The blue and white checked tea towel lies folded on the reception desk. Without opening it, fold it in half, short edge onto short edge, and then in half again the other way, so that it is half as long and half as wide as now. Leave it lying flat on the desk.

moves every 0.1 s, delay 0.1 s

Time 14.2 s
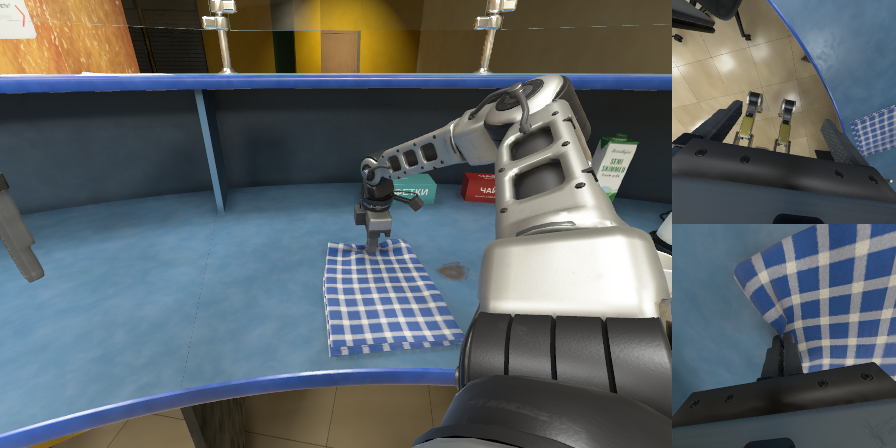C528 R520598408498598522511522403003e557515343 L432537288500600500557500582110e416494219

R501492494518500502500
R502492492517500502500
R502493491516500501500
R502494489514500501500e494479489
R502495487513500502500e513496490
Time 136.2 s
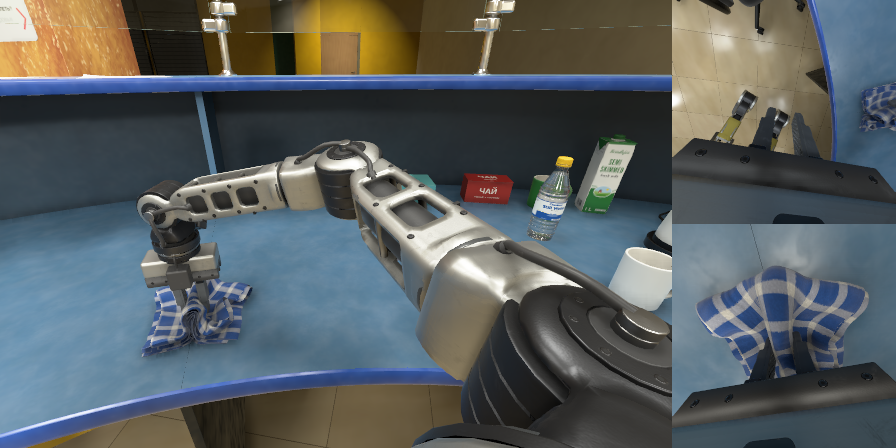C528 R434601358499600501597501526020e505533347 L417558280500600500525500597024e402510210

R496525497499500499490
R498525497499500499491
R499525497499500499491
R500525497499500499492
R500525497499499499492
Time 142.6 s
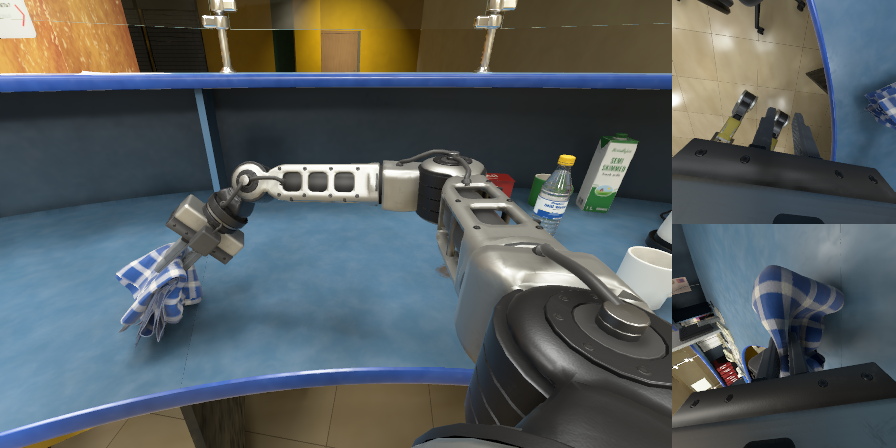C528 R428576355424562480560578517012e539538351 L417557279500600500525500597024e403510209

R502499500496500516500
R503499500496500516500
R504500501495500516500
R504501502496500515500
R504502501497500512500
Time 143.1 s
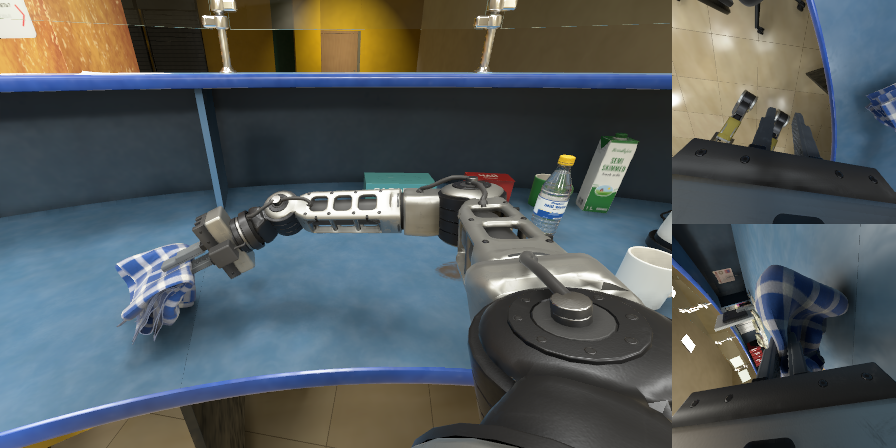C528 R429576355410535475534594509011e547546349 L417557279500600500525500597024e403510209

R504502501498500509500e506517495
R503501499498499508500e504525493
R505503500498499508500e507532489
R512508504499501505500e510527489
R519512506499501501500e513517490
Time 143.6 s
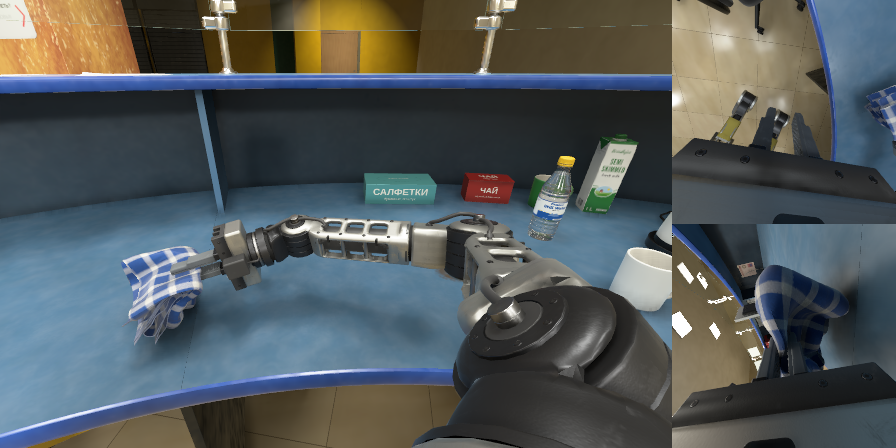C528 R432579356405519474518598506011e551559345 L417558279500600500525500597024e402510209

R521514506500500498500e513506493
R521515506501500496500e513500495
R521514505502500494500e513497496
R520514504502500492500e511495497
R515511504502500493500e508495498
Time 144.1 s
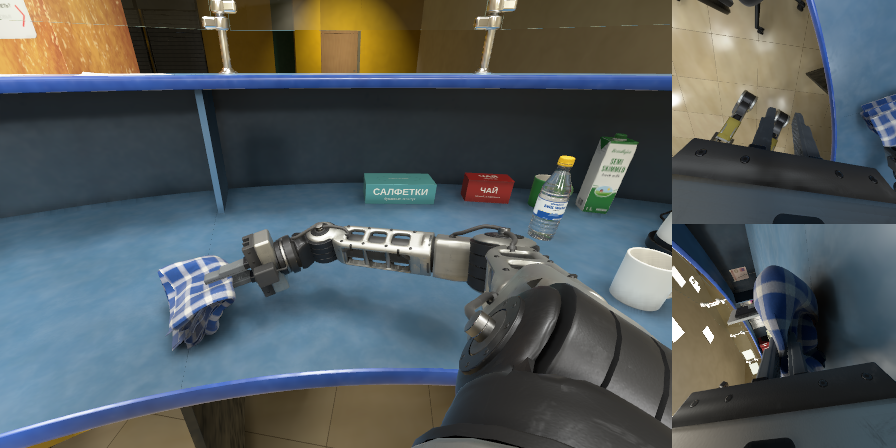C528 R445587360407528475527596508011e560561341 L417558279500600500525500597024e402510209

R509507503501500496500e504498499
R504503501500500498500
hold
R500500500
hold
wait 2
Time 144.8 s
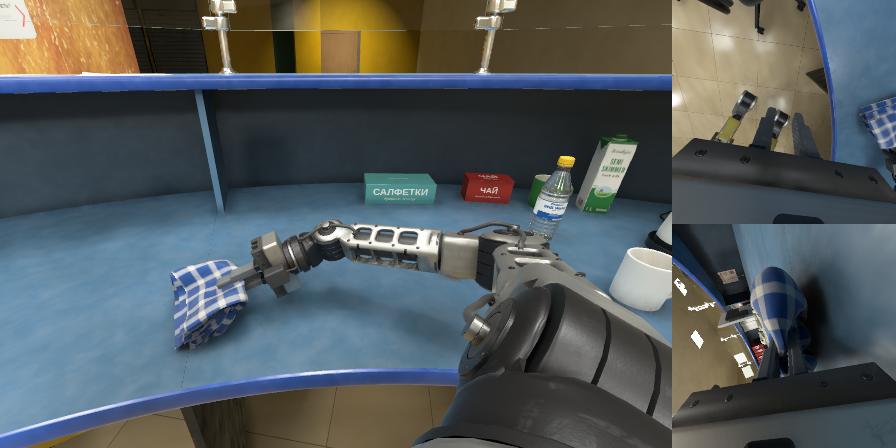C528 R447589360409532475531595509011e561561341 L417558279500600500525500597024e402510209

hold
R500499500
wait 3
R506503502501500496500
R512507503502500492500
R516511504503500488500
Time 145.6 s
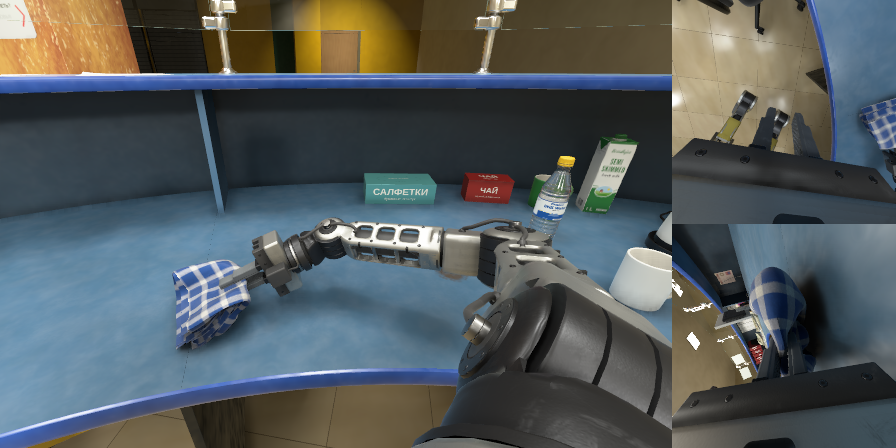C528 R449590361410536476535593510011e561559341 L417558279500600500525500597024e402510209

R519513505504500485500
R520512505504500484500
R518511505504500485500
R513508504503500488500
R508505502502500492500
